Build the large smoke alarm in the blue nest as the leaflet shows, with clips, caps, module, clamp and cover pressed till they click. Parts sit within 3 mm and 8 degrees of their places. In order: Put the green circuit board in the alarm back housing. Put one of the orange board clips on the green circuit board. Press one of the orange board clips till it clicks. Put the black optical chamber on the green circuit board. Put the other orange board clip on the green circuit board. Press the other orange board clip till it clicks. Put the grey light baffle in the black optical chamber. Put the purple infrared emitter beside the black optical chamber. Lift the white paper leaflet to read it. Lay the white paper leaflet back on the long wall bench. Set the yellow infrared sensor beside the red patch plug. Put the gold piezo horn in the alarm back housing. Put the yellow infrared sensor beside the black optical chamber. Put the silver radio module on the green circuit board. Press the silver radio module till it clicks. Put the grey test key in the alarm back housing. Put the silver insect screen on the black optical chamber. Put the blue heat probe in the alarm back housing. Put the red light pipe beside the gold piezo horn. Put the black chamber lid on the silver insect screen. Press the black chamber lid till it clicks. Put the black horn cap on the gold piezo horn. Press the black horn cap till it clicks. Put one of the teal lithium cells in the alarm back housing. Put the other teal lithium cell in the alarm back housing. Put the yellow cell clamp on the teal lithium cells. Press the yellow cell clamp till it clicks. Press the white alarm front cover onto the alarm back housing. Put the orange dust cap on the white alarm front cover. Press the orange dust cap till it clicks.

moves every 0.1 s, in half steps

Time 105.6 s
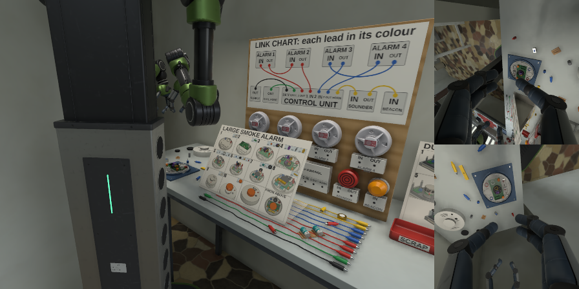C515 R451535532471595508425483436029t500476646i512523647m488523647e486528452 L419542577487586451568544558030t500524645i512477647m488477647e392507513

R500460496e502450496 L498460498e500450500
R500476498e502464494 L498476496e500464500
L500490496
hold
R498498498
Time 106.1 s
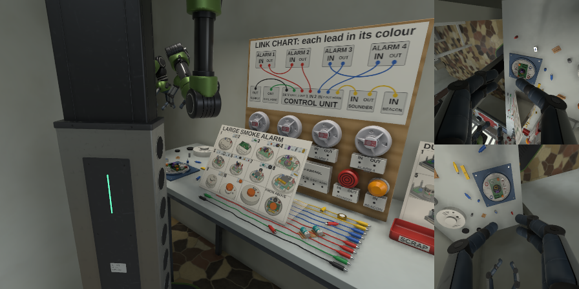C515 R451532532471595508425483436029t500476646i512523647m488523647e487521451 L419538577487586451568544558030t500524645i512477647m488477647e392501512

hold
hold
hold
B498497500
B494491501
B490483503
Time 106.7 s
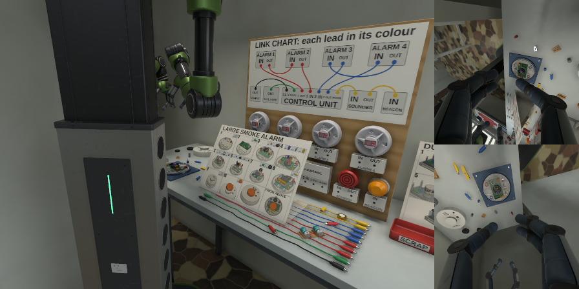C515 R452532532472596508425483436029t500476646i512523647m488523647e488521450 L420538576488586450569544558030t500524645i512477647m488477647e393501511

B485476504
B481469504
B477463505
B474458506
B470453507
